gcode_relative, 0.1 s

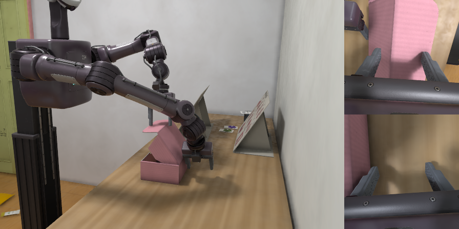R 663 -11 45, 6 50 -86, 100 0 7, 80. L 493 0 205, 7 -21 -98, -100 -2 -7, 70. Base. Camera 819 -1079 503, -24 94 -23, 97 25 2

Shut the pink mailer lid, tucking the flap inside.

T2 G91 G1 X-0.3 Y-0.2 Z-8.2 A0.0 B0.0 C0.0 S69.8
